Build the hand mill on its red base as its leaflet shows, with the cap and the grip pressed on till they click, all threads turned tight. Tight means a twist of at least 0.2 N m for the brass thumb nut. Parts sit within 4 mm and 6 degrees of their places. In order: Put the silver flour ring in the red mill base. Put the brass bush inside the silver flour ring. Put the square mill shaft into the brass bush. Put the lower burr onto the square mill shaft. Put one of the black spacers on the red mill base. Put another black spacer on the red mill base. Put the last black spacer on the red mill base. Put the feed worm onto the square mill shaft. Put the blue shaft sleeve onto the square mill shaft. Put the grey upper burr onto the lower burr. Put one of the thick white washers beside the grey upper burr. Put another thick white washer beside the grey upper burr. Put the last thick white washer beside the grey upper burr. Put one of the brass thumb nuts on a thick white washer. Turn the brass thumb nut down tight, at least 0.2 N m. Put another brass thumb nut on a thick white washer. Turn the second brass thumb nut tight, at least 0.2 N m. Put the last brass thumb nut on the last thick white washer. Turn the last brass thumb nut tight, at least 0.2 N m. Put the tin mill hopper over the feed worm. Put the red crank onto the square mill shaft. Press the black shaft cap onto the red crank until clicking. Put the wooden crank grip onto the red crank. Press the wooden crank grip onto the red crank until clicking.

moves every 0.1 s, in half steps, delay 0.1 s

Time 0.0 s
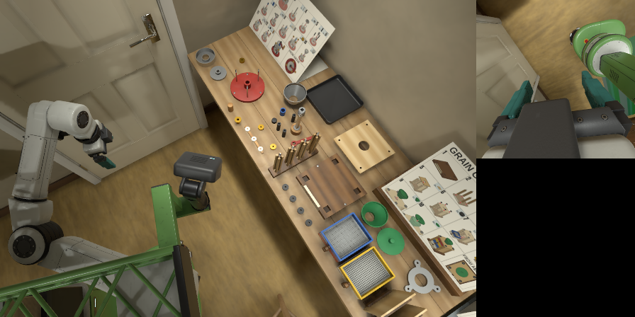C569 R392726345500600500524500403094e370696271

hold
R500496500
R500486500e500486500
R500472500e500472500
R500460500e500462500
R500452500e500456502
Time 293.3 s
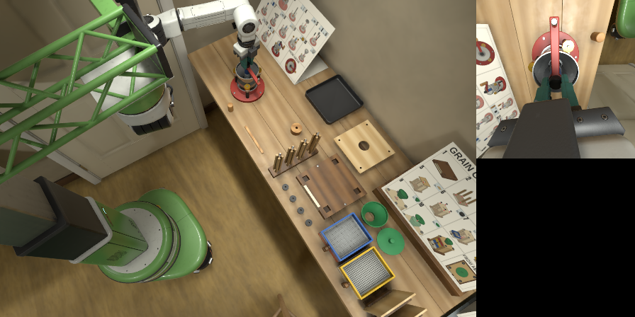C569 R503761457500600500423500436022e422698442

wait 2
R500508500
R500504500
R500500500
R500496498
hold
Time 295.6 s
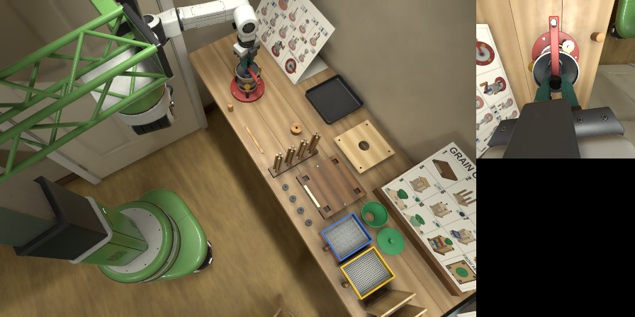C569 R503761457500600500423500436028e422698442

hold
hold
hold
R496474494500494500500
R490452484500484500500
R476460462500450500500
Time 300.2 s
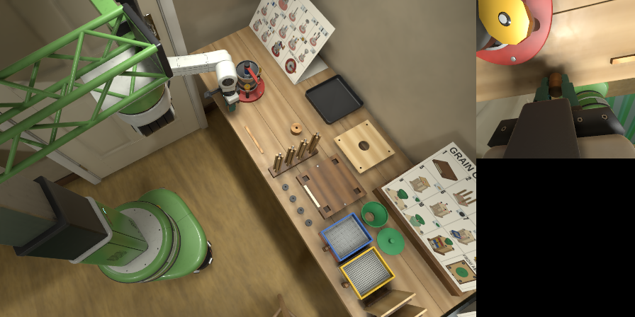C569 R484793429500600500550500413024e402726422

R500416498
R500410500
R500410500e502458528
R500410500
R500410500
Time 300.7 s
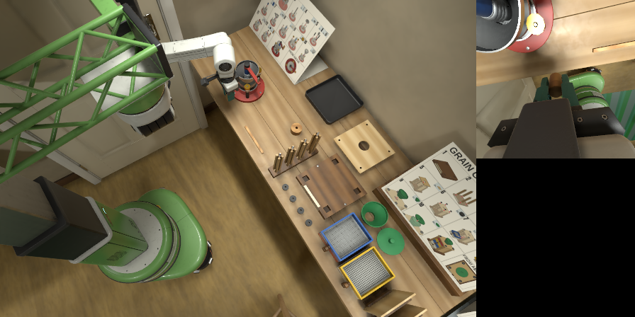C569 R484769428500600500550500413024e402716428

R500408500e506440532
R504410500e508422538
R516414506e520414540
R534422512500492500500e538418540
R564440522502460500500e572442540
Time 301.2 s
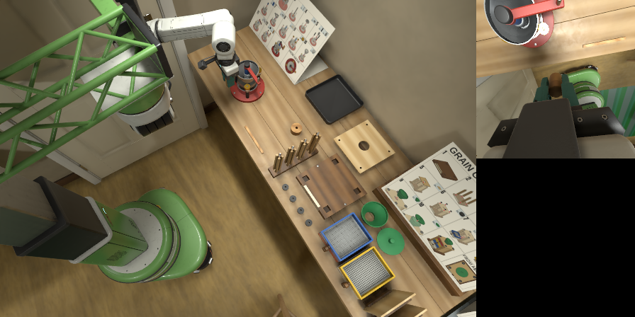C569 R488746430500600500552500414024e406696438

R592458532504430500500e598472537
R610480539504420500500e614488531
R608496539506426500500
R580516528506446500500
R546526516504468500500
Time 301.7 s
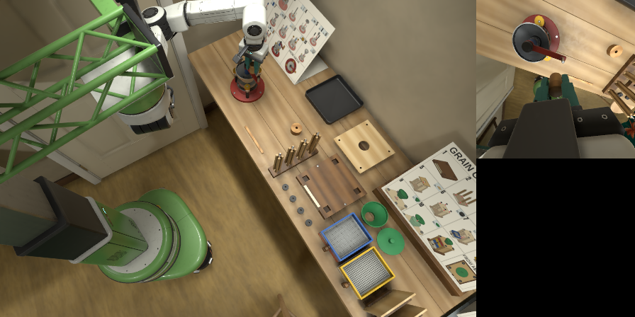C569 R513742438498600503592503460024e433693445

R518522508
hold
hold
hold
R500522492
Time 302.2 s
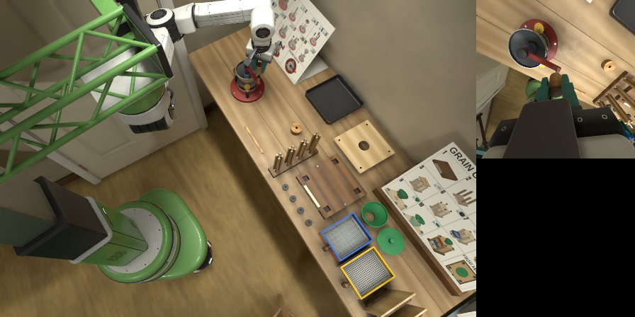C569 R515744439498600504594504465024e435694444

R498540486
R498534490
R498516496
R500508500
R500508500
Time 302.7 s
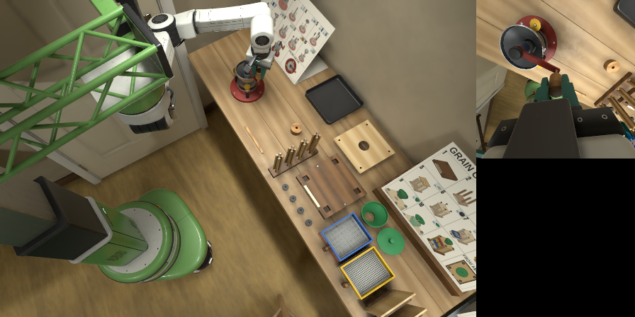C569 R515751438498600504594504465024e434699443

R500508500
R500508500
hold
hold
hold
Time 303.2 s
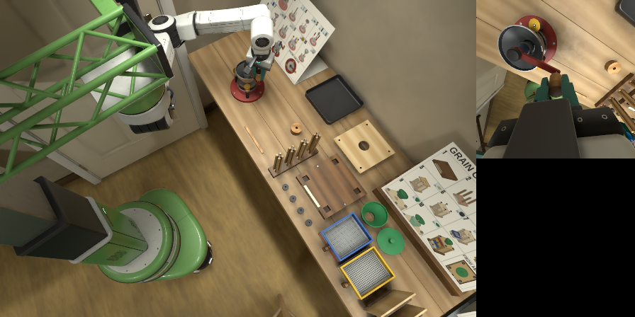C569 R515753438498600504594504465024e434700443

R500510498
R498520500e496506498
R498524500e496506498
R498518500
R498512500
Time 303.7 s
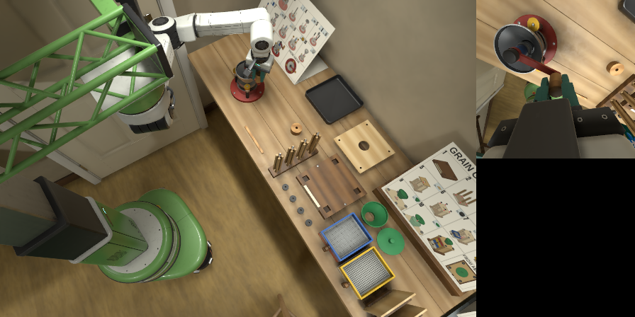C569 R515757438498600504594504465024e434701443

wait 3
R500498498500500500540
R500498498500500500540
R500498500500500500540
R500500500500500500540
R500500500500498500540
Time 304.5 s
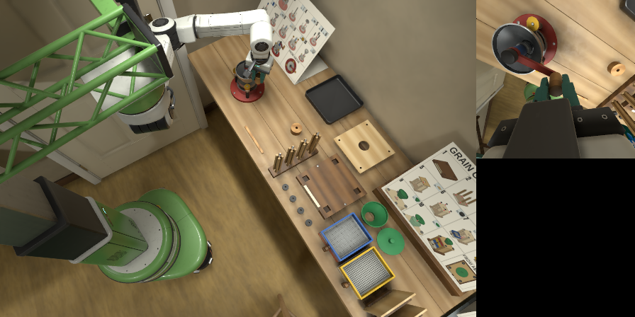C569 R515758438498600504594503465039e434701443

R500500500500500500540
R500498500500500500540
R500498500500500500540
R500500500500500500532
hold
